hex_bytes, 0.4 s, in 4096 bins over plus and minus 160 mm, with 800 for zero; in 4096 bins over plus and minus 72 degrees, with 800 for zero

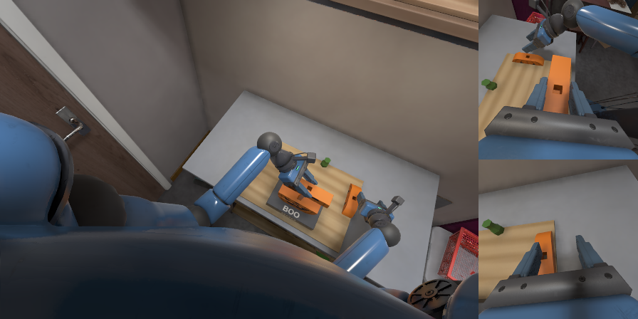R 531 815 231, 35 66 66, 88 0 -47, 67. L 241 666 231, 67 62 -40, -51 0 -86, 42. Base. Camera 899, 0 89 46, 100 0 0

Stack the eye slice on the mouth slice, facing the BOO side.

8008008008008008004887B480183D7FA8117FCA7C800800800
